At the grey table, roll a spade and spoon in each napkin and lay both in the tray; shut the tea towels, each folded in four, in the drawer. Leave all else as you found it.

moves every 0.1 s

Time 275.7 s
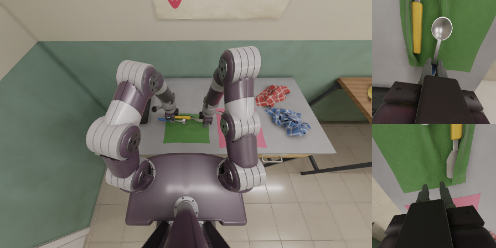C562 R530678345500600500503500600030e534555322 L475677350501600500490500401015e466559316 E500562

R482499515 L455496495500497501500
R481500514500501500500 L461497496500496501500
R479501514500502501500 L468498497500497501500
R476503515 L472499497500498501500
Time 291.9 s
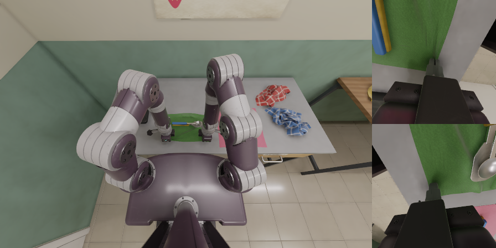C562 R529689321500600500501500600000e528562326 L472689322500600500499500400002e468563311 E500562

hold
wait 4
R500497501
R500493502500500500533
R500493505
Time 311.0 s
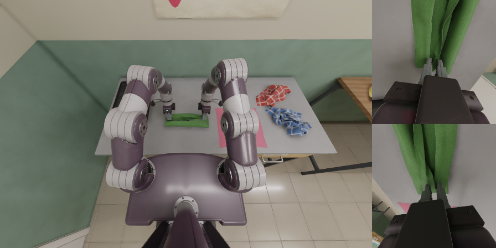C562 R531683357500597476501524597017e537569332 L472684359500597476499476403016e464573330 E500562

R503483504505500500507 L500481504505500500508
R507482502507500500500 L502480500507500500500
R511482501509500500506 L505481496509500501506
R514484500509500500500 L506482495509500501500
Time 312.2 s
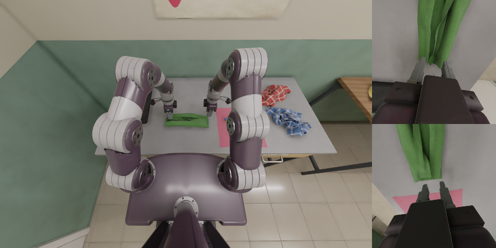C562 R538672359500600494501506600030e542556325 L477673357500600494499494400044e467560320 E500562

R514498501503500500500 L529503486502500500500
R517498502503500500500 L534505484502500500514
R517497502502500499500 L535505484503500499500
R516497503502500499500 L531506485503500499514
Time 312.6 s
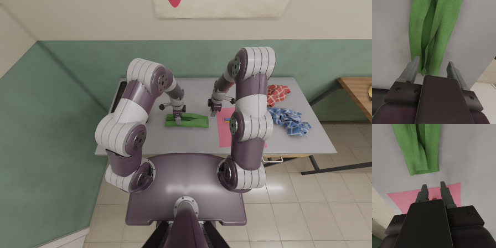C562 R544671360500600497501503600033e545555324 L490675351500600498499498400072e475560316 E500562

R514497503503500500500 L524507488
R512498503 L516507492501500499500
R510499502 L509508495
R508499502501500499500 L503510498
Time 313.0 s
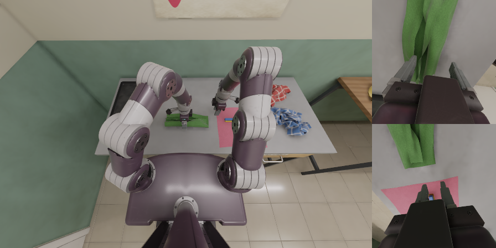C562 R550671362499600500501500600033e549555324 L498679348500600500499500400086e480562315 E500562

R507499502 L501512499
R506499502 L501513498
R506499502 L501512498501500500500
R505499502 L501512498
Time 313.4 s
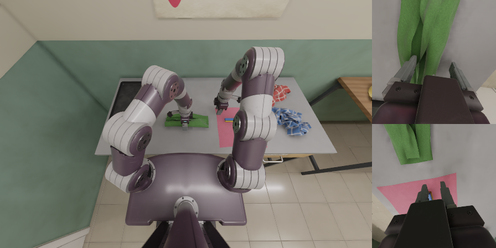C562 R553671363500600500501499600033e551555324 L499684347500600500499500400086e482566317 E500562

R503499502 L501510499
R501499501 L500507499
R500499500 L499503500
hold
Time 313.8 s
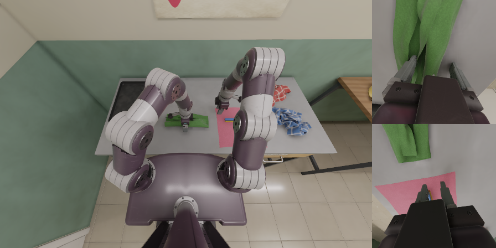C562 R554671364500600500501500600033e551556324 L499688347500600500499500400086e483569318 E500562

hold
L500499499
hold
hold
R499499499
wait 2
L499499499500500500495
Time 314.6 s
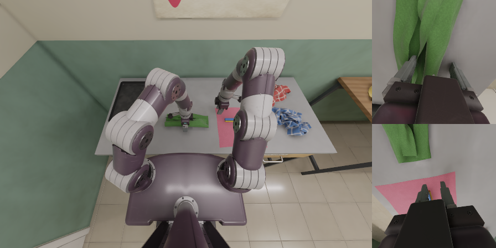C562 R554671364500600500501500600033e551556324 L499688347500600500499500400086e483569318 E500562

hold
L500499499500500500495
hold
L499499499500500500495
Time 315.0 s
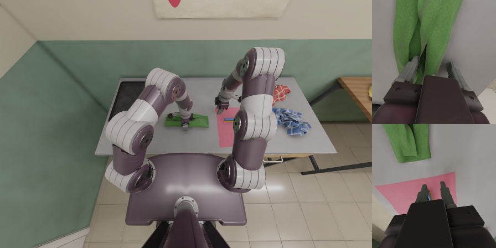C562 R554671364500600500501499600033e551556324 L499688347500600500499500400071e483569318 E500562

hold
L499499499500500500495
hold
L500500500500500500495
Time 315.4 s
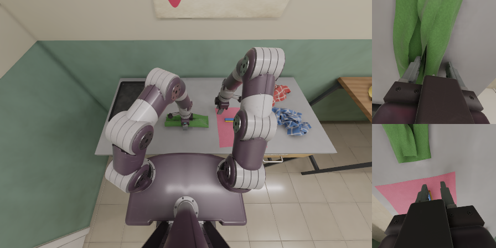C562 R554671364500600500501500600033e551556324 L499688347500600500499500400061e483568318 E500562

hold
L499499499500500500497
L499499499500500500495
L500499499500500500495
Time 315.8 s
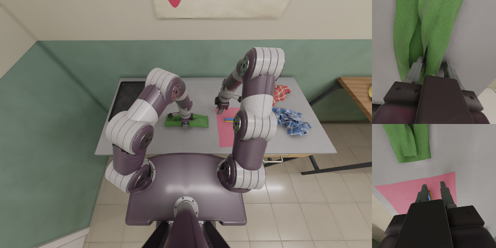C562 R554671364500600500501499600033e551556324 L499688347500600500499500400053e483569319 E500562

L500499499500500500495
L499499499500500500495
L499499499501500500495
L499499499501500500496
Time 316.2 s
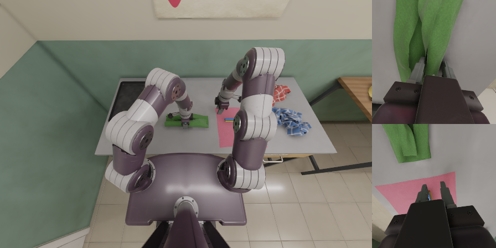C562 R554671364500600500501500600033e551556324 L499688347500600500499500400044e483569318 E500562

R499499499
L500499499500501500495
hold
L499500499500500499495
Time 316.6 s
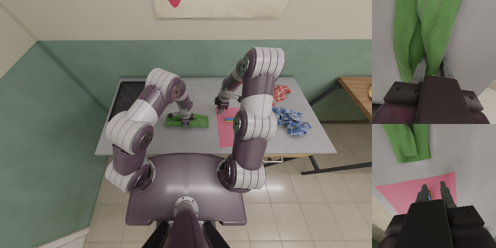C562 R554671364500600500501500600033e551556324 L499688347500600500498500400034e483568318 E500562

L499500499
L500499499500500500495
hold
hold
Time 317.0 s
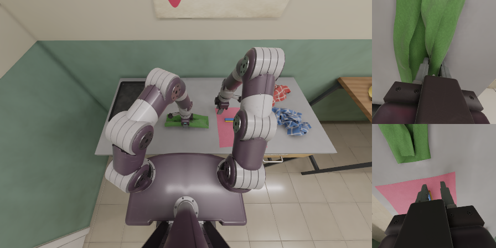C562 R554671364500600500501500600033e551556324 L499688347500600500499500400029e483568318 E500562

L499499500500500500495
hold
L499500499500500500495
hold
L500499499500500500495
hold
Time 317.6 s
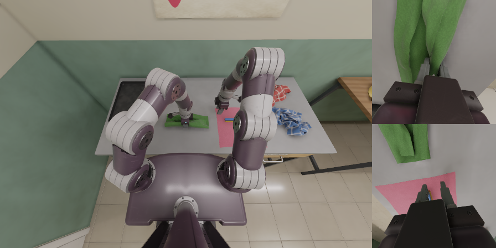C562 R554671364500600500501499600033e551556324 L499688347500600500499500400025e483569318 E500562

hold
L499496500
L499492501
L499487503
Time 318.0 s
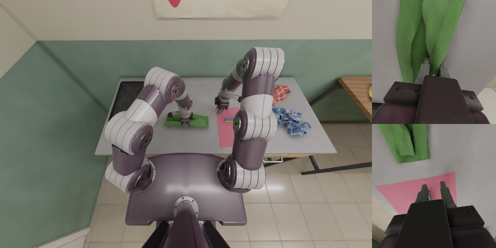C562 R554671364500600500501500600033e551556324 L499686348500600500499500400025e482568318 E500562

L500484504
L500482505
L499482506
L499482507
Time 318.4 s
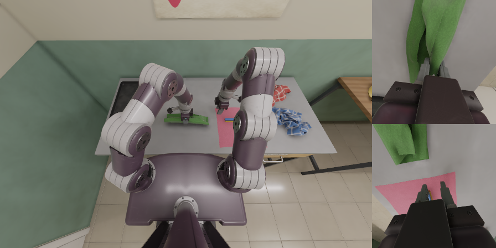C562 R554671364500600500501500600033e551556324 L499678351500600500498500400025e481563316 E500562

L499481508
L499480510
L500479511
L500479512
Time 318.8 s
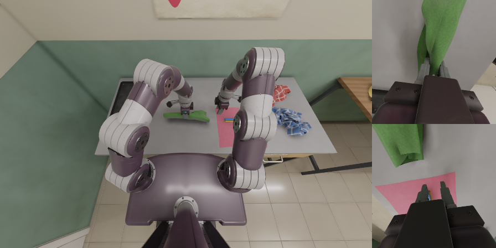C562 R554671364500600500501500600033e551556324 L499670356500600500499500400025e479559315 E500562

L499479512
L499479510
L499479509
L499479508
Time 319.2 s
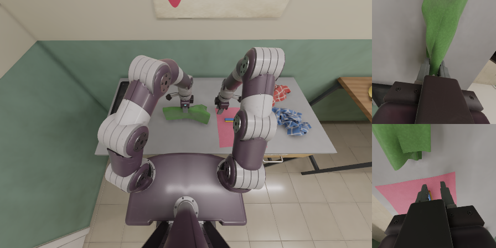C562 R554671364500600500501500600033e551556324 L499661361500600500498500400025e477556314 E500562

L500478507
L500479506
L499479506
L499480505
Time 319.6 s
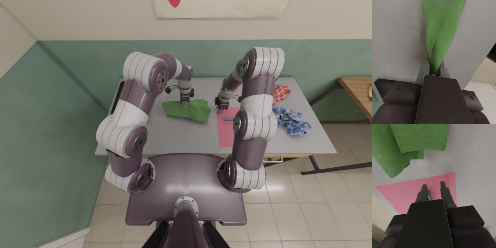C562 R554671364500600500501500600033e551556324 L499652364500600500499500400025e475553313 E500562

L499482504
L500485503
L500488502
hold
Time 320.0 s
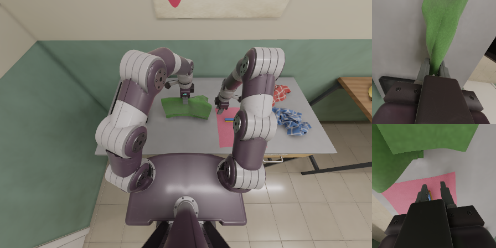C562 R554671364500600500501500600033e551556324 L499646365500600500499500400025e475551312 E500562

L499497500
hold
L499499499
hold
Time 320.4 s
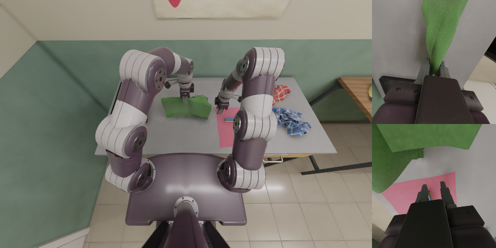C562 R554671364500600500501500600033e551556324 L499646366500600500499500400025e474551312 E500562

hold
hold
L499499499
hold
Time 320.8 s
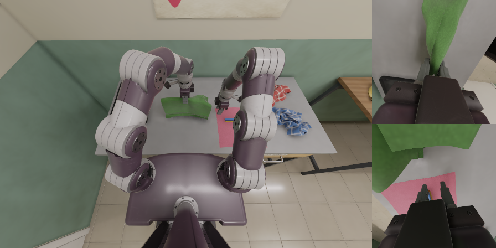C562 R554671364500600500501500600033e551556324 L499646366500600500499500400025e474551312 E500562

hold
L499499498
hold
hold
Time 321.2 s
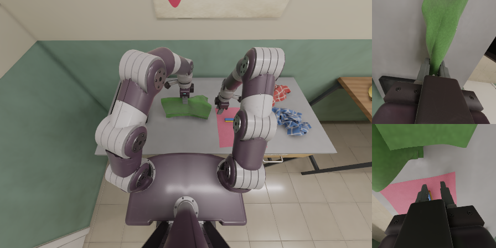C562 R554671364500600500501500600033e551556324 L499646365500600500499500400025e474551312 E500562

hold
hold
hold
L499493515505500500500
L499487531510500500500
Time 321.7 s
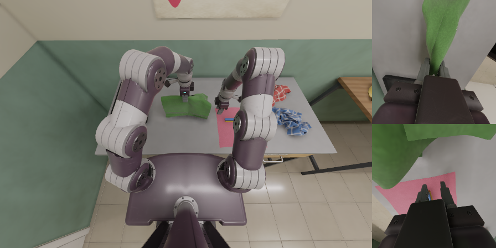C562 R554671364500600501501499600033e551556324 L499644370500600505499505400025e474551312 E500562

L499487539513500500500
L500491535512499500500
L500505502504499500500
L500520467495500500500
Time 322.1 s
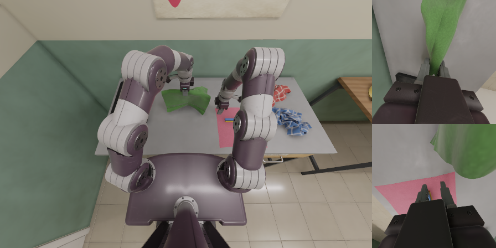C562 R554671364500600500501500600033e551556324 L499645376500599514499514401025e474553313 E500562

L500529452491501500500
L499533453490500500500
L499538458492500500500
L499542462494500500500
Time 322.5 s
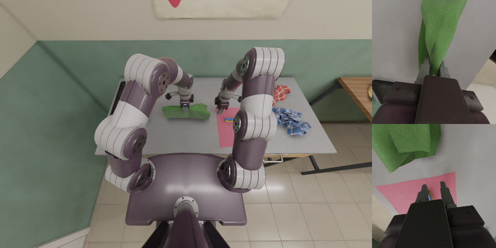C562 R554671364500600500501500600033e551556324 L499661358500600502499502400025e476554312 E500562

L500542467
L500541469
L499536472
L499531475
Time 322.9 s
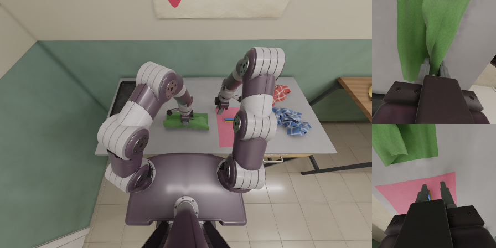C562 R554671364500600501501499600033e551556324 L499678345500600500499500400025e480560313 E500562

L500524478
L500518481
L500512485
L499508488
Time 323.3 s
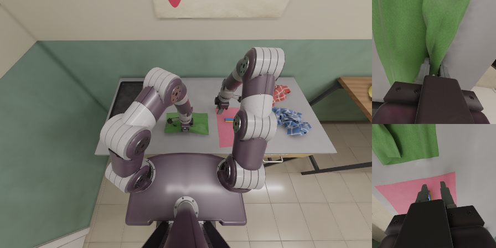C562 R554671364500600500501500600033e551556324 L499686337500600500499500400025e484564314 E500562

L499505492
L499503495
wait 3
L500499499500500500504
hold
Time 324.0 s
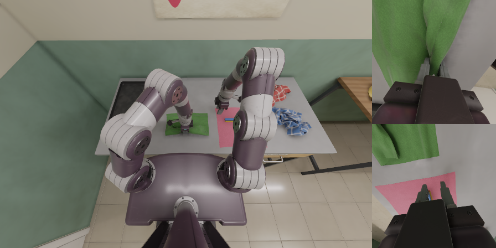C562 R554671364500600500501500600033e551556324 L499688336500600500499500400025e484565313 E500562

L499500499500500499515
hold
L500499499500500500500
L500499499
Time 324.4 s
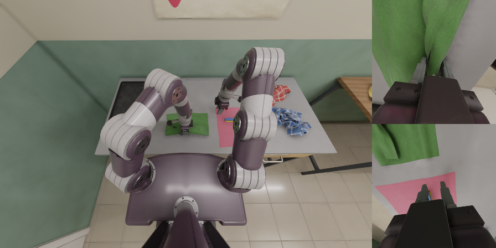C562 R554671364500600500501500600033e551556324 L499688336500600500499500400040e484565313 E500562

L499497499
L499493499
L499487500500500500503
L498482500
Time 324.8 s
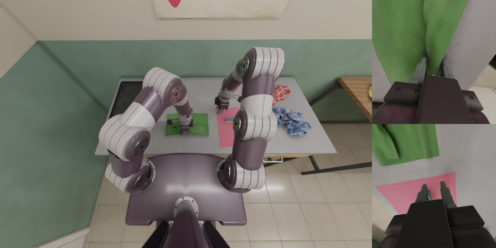C562 R554671364500600500501500600033e551556324 L499686336500600500499500400040e483563312 E500562

L497481500500500500503
L498483500
L499487500
hold
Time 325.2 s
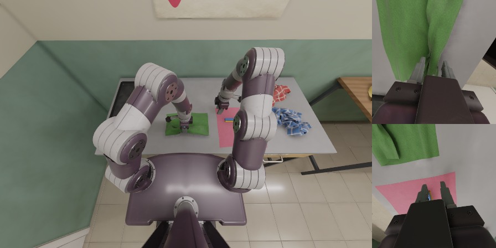C562 R554671364500600500501500600033e551556325 L498678336500600500499500400044e481558309 E500562

hold
hold
hold
R492500499 L491499507500500500497
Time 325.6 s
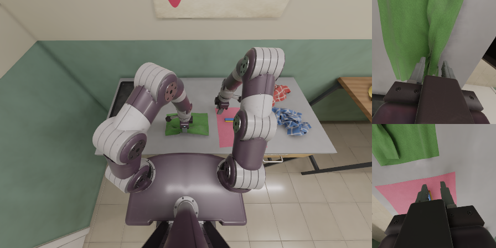C562 R554671364500600501501499600033e551556324 L498678337500600500499500400044e481558309 E500562

R484502499 L482499517500500500496
R478504500 L474499525
R474505500 L471499529
R472507499 L469500530
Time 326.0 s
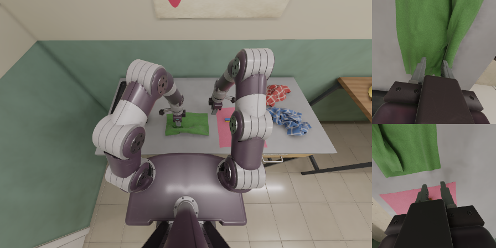C562 R544673364501600500501500600033e546557325 L487678348501600500499500400040e474559315 E500562

R473508499 L470499529501500501496
R476508499 L474499526
R479508499500500501500 L479500523
R483510499 L484504518
